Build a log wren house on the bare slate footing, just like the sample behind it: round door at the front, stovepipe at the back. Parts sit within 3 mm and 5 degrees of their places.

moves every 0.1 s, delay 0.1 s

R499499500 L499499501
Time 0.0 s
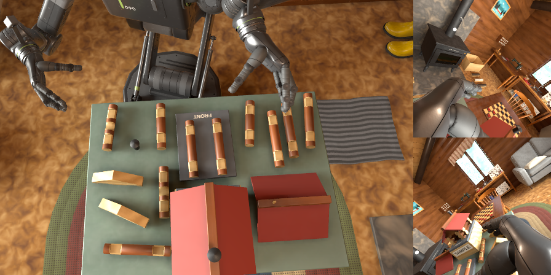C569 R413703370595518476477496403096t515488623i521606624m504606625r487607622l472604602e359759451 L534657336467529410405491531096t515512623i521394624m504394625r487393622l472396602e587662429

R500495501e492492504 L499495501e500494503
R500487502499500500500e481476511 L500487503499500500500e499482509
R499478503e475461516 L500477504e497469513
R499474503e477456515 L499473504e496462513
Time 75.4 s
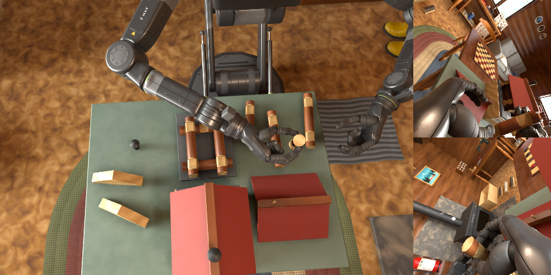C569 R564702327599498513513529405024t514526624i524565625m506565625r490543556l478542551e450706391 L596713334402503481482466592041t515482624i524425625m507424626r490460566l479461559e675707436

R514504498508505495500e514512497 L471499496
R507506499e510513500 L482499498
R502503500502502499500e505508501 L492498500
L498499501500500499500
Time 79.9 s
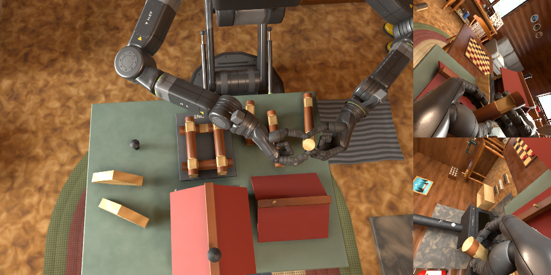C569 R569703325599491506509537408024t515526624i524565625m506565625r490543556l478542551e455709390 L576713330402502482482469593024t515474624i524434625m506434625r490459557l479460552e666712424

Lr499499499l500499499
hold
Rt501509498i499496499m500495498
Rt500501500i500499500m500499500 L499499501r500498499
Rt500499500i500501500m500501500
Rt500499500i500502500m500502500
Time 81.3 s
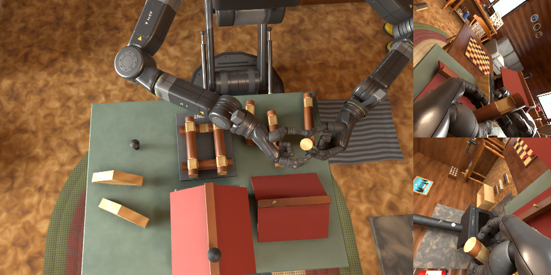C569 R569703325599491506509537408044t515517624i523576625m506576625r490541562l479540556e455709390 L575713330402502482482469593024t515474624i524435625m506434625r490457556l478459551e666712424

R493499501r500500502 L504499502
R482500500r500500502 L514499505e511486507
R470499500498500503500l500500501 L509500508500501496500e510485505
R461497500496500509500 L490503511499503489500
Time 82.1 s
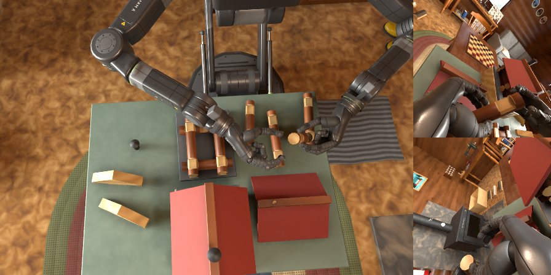C569 R550702324599508506503532405045t515517624i523577625m506576625r490541566l478540559e441696394 L571717336403521488483472594024t515474624i524435625m506434625r490457556l478459551e667709422

R469490500493499518500l501500500 L471506509503510483500
R469490500492499518500 L471505510503510483500
R469491499492499518500 L470506510502510483500t503482495
R469490499492499518500 L468506510501510483500e477488471
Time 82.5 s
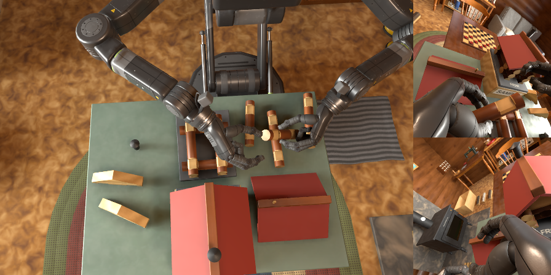C569 R536700324594535505497521402045t515517624i523577625m506576625r490541566l479539559e434687399 L558721340411545503489472595024t515474624i524435625m506434625r490457556l478459551e660705411

R470490499493499518500 L466507511499510483500e474488471
R470491500493500518500 L463508513497509483500e469490472
R470491500492500518500 L460509515495506483500e465493473
R471491500492499518500 L458510516492503484500e461496474
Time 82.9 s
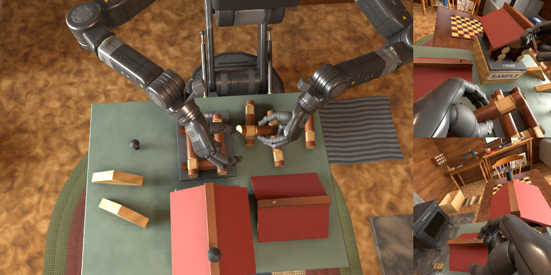C569 R522697323581559501494509401045t515517624i523577625m506576625r490541566l479539559e429681403 L544725345426565514496475597024t515474624i524435625m506435625r490457556l478459551e649701399

R471491500493499518500 L457511518489501485500e456499476
R471491500493499518500 L457510518487498486500e452500479
R471491500492499518500 L456510518487497486500e445500481
R472492500492500518500 L457511518488496486500e440499483
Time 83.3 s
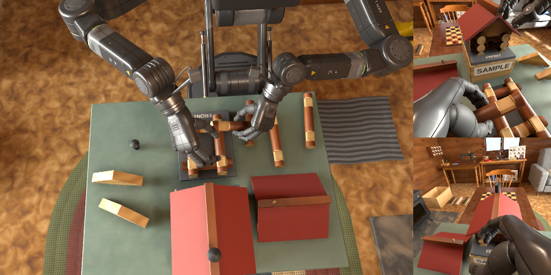C569 R508695322563577494494497400045t515517624i523577625m506576625r490541566l479539559e426676406 L527731351443582504494491599024t515474624i524435625m506435625r490457556l478459551e630700389

R472492500493500518500 L458512517490497485500e438497487
R472491500493499518500 L461513516492499485500e439495492
R472491500492499518500 L468513513495501487500e449495497
R473493500492499518500 L480514509498501491500
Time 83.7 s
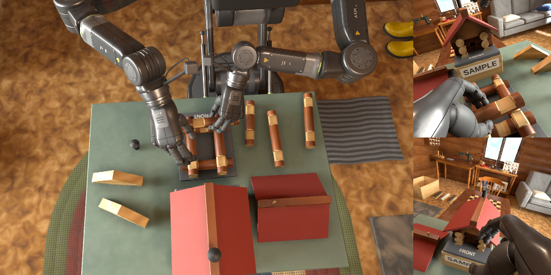C569 R495692321541590485498485401045t515517624i523577625m506576625r490541566l479539559e424673410 L509737357462592489490508599024t516474624i524435625m506435625r490457556l478459551e605699383

R473492500492499518500 L491510505499501495500
R473493500493500518500 L498505502
R473493500493500518500
R474493500493499517500 L501499501
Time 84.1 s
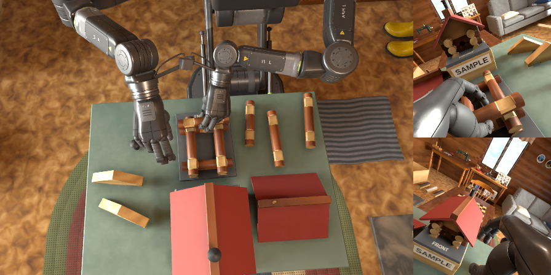C569 R481690321517595475504474403045t515517624i523577625m506576625r490541566l479539559e422671413 L504741360470595487492511599024t516474624i524435625m506435625r490457556l478459551e596699384

R478494501494499514500e495498509
R483496501496500510500e495497509
R491496501497500507500
R497498501
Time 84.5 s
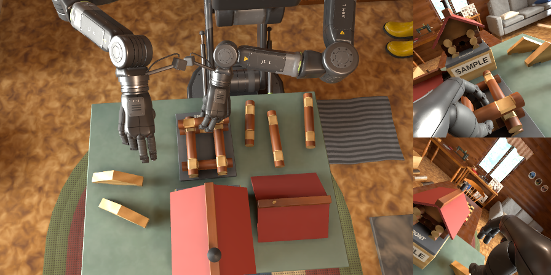C569 R471688320498594467511468406045t515517624i523577625m506576625r490541566l479539559e420670417 L504741360470595488492511599024t516474624i524435625m506435625r490457556l478459551e596699384

Lt501483495i498509497
hold
hold
hold
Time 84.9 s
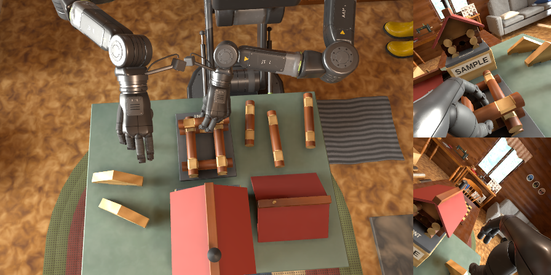C569 R470688320495594466512467406045t515517624i523577625m506576625r490541566l479539559e420670417 L504742360470595488492510599024t515474624i524435625m506435625r490457556l478459551e596699384

hold
R503498501 L502498501
L503498501
hold
hold
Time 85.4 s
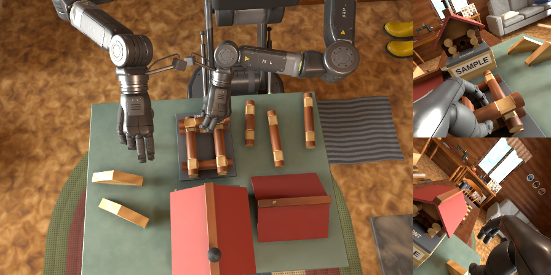C569 R470688320495594466512467406045t515517624i523577625m506576625r490541566l479539559e420670417 L504741360470595488492510599024t515474624i523435625m506435625r490457556l478459551e596699384

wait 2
L501500500500501502500
L501500500499501503500
L501501500499501504500
L500502501500501504500
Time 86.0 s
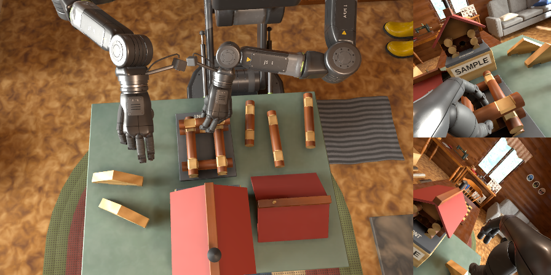C569 R470688320495594466512467406045t515517624i523577625m506576625r490541566l479539559e420670417 L504742359467594487493511599024t515474624i523435625m506435625r490457556l478459551e598699384

L500504501
L501504501
L501505501e499509502
L501505501e499511503
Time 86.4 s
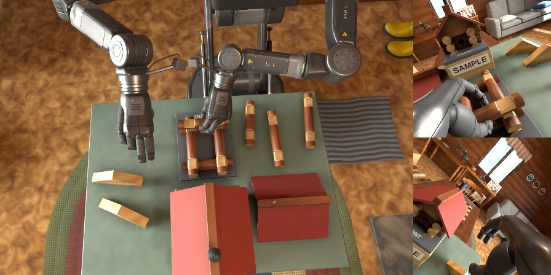C569 R470688320495594466512467406045t515517624i523577625m506576625r490541566l479539559e420670417 L504744359464593488493510599024t515474624i523435625m506435625r490457556l478459551e599701384

L501505501e499510503
L501504501e499507503
L501504501e499508503
L501503501
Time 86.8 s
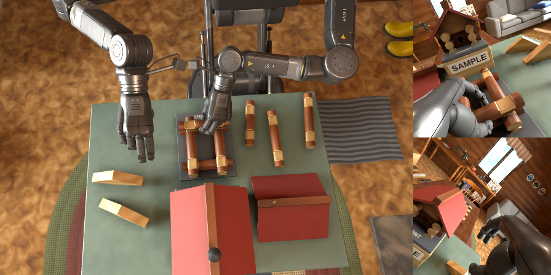C569 R470688320495594466512467406045t515517624i523577625m506576625r490541566l479539559e420670417 L504746359465593488493510599024t515474624i523435625m506435625r490457556l478459551e599705386

hold
hold
Lt500482495
hold
hold
L501500500
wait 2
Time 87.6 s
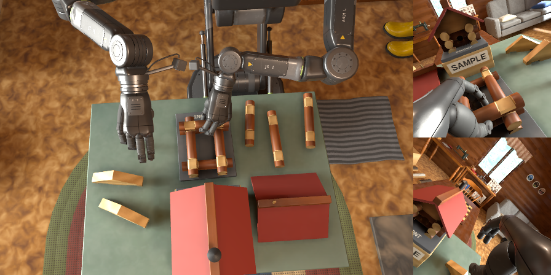C569 R470688320495594466512467406044t515517624i523577625m506576625r490541566l479539559e420670417 L504747359464593488493510599024t514474624i523435625m507435625r490457556l478459551e599707386

Rt500501500 Lt501483496i499508498m500508498
Rt500503500i500499500m500499500 Lt500492498i500504499m500504499
Rt500507499i500497500m500497499r500500499l500500499 Lt500500499i500499500m499500500
Rt500502500i500499500m500499500r500499500l500500501 Lt500501500m500499500
Rt500499500i500499500 Lt500501500i500498500m500498500
Rr500500501l500500501 Lt500501500i500498500m500498500
Lt500503500i500497500m500496500
Rt500499500 Lt500507500i500493500m500492500r500501502l501502502
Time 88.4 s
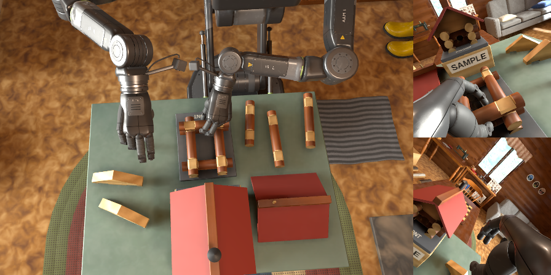C569 R470688320495594466512467406040t515519624i523575625m506575625r490540566l479539560e420670417 L504747359465593488493510599029t515477624i524432625m506433626r490457556l478459551e599707386

Lt500505500r500502506l501502505
Li500495500r500502504l500501504
Lr500503504l500501503
R505502505500498500500 L501494501r500501505l500500502
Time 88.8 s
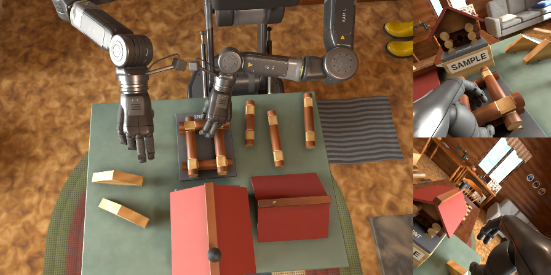C569 R470688320495594466512467406041t515519624i523575625m506575625r490540566l479539560e420670417 L504747359465593488493510599041t514482624i524426625m506425626r490459560l479460555e599707386

R512507510500494501500 L502486502
R521514516500489502500 L507479501499501499500l501500502
R528520520500485503500 L513476500r500500502
R532523523500482503500 L522478498498503497500l500500502
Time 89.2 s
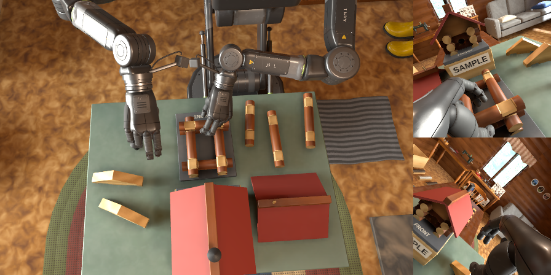C569 R475691323496594466520467408041t515519624i523575625m506575625r490540566l479539560e419671418 L505743359465593488494511599042t514482624i524425625m506425626r490460565l478461557e600705385

R534525524501481503500 L532483496496505495500r500500501l500500502e529483496
R536526525501480503500 L539487495495507494500e537482498
R536526525501480503500 L542490494495507494500e540485501
R535526525501481502500 L541491494495507493500e540487504
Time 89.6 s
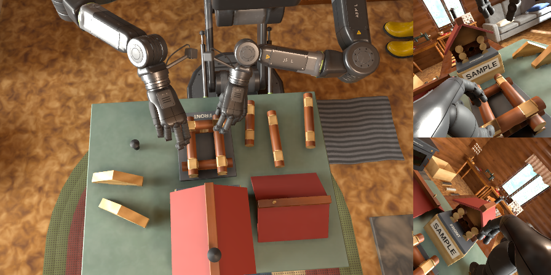C569 R489702333501594466546469417041t515519624i523575625m506575625r490540566l479539560e418674420 L517735357470594485501516599042t514482624i524425625m506425626r490460566l479461559e612699384

R535526525500481502500 L541492494495507493500e540487507
R535526525500480503500 L540492494495507493500e540487509
R535526525501480503500 L541493494495507494500e540487512
R535526525501481503500 L541493494495507494500e540487514
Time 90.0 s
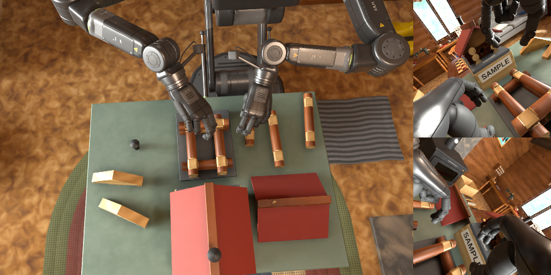C569 R504714343507594468569472433041t515519624i523575625m506575625r490540566l479539560e419677418 L535732354477595480513523596042t514482624i524425625m506425626r490460566l479461560e629693387

R536526525501481503500e509504485 L542492494495507493500e539486517
R535526525501481503500 L542493494495507493500e538487520
R536525525501480502500 L542492494495507493500e539488523
R536527525501480502500 L541493495495507494500e537489525
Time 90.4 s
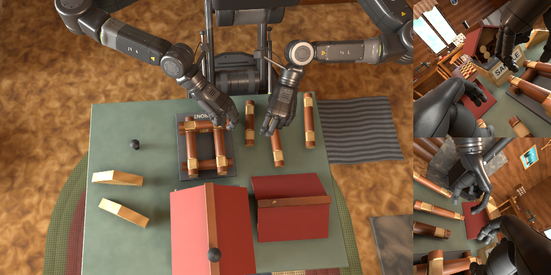C569 R519725353511595471586477455041t515519624i523575625m506575625r490540566l479539560e423679412 L552729351484596475525528592042t514482624i524425625m506425626r490460566l479461560e646687394

R535527524500481503500 L540492494495507494500e534488526
R533528523500482503500 L537493495496506494500e529489525
R531529521500483502500 L533494495496505495500e525491524
R523528516501487502500 L526495496496505496500
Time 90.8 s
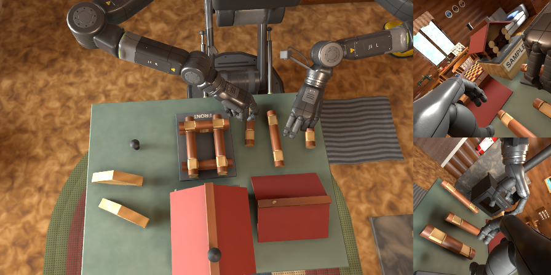C569 R534737363514596476596481481041t515519624i523575625m506575625r490540566l479539560e430683402 L569727348490595470537532587042t514482624i524425625m506425626r490460566l479461560e660683405

R513524511500492501500 L520496497497504497500
R505516505 L511497499499502498500
L504498501
L500499501
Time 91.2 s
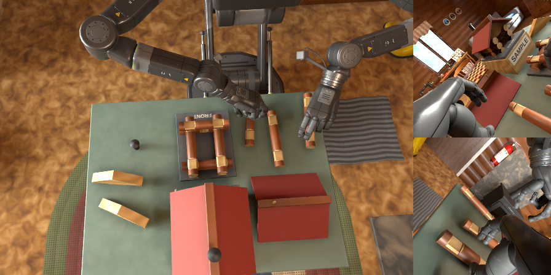C569 R541748368515596478598483493041t515519624i523575625m506575625r490540566l479539560e436688397 L578725346493594466543533584042t514482624i524425625m506425626r490460566l479461560e666681411

R499498501500500500500
hold
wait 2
R499499500
L499498501
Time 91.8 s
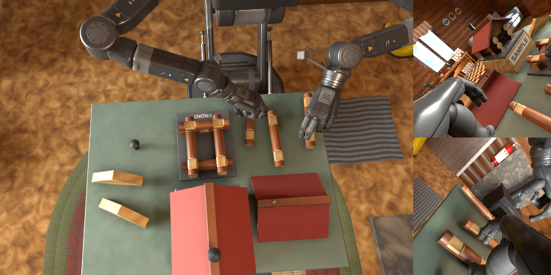C569 R541748368516596478598483494041t515519624i523575625m506575625r490540566l479539560e436688397 L578725346493594467543533584042t514482624i524425625m506425626r490460566l479461560e666681411

R499500500
L499499501
hold
hold
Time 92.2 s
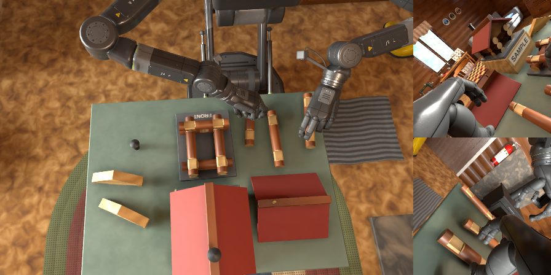C569 R540748368516596478598483493041t515519624i523575625m506575625r490540566l479539560e435688397 L578725346493594467543533584042t514482624i524425625m506425626r490460566l479461560e666681411

R501505499
R502512498
R502518497
R503519497
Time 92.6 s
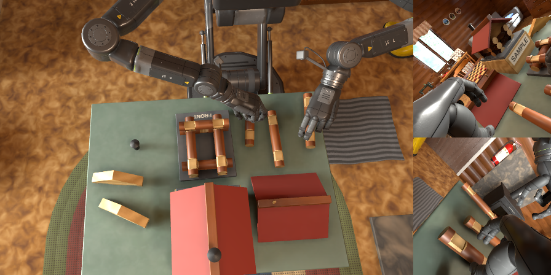C569 R541752367515596478598483493041t515519624i523575625m506575625r490540566l479539560e436689397 L578725346493594467543533584042t514482624i524425625m506425626r490460566l479461560e666681411

R503515497
R502511499
hold
R500501501
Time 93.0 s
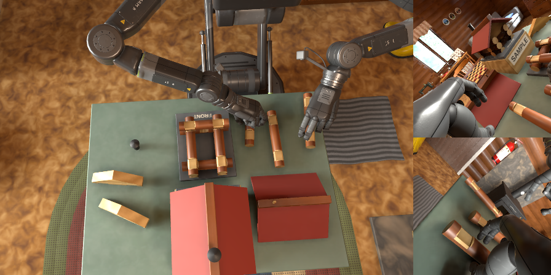C569 R542758366515596478598483493041t515519624i523575625m506575625r490540566l479539560e438693396 L578725346493594467543533584042t514482624i524425625m506425626r490460566l479461560e666681411

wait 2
Rt500505500i500496500m500495500
hold
Ri500496500
Rt500504500i500496500m500495500
